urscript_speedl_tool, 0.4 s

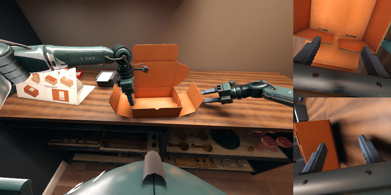R 314 373 417, -77 54 35, 58 81 2, 64. L -72 338 380, 10 99 -1, 6 -1 -100, 82. Base. Head 3 42. Camera 1330, 0 67 74, 100 0 0

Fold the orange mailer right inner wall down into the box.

speedl(in_tool([-0.038, -0.105, 0.114, 0.01, -0.01, -0.01]), a=5) # right
rq_move(107) # right
speedl(in_tool([0.000, 0.000, 0.000, 0.00, 0.00, 0.00]), a=5) # left
rq_move(65) # left
set_base([0.000, 0.000, 0.000])
set_head([0.00, 0.00])
